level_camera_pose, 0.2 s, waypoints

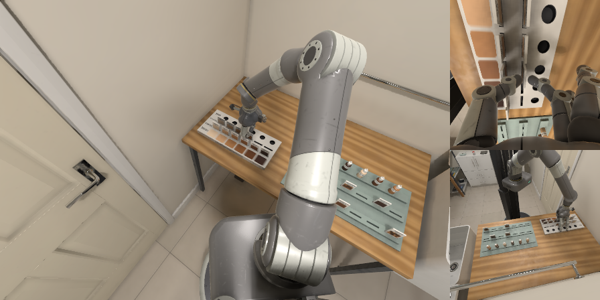R 124 809 643, 10 99 6, 57 -11 82, 10, tips 0 -17 175, 30 106 171, 0 16 178, -30 101 173. Base. Camera 893, 0 84 55, 100 0 0
R531702411510599506557489582010t500500500i500500500m500500500r500500500 B500500500

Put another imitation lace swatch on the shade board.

R531699410510599506557489582011i500513490r500518489 B500500499
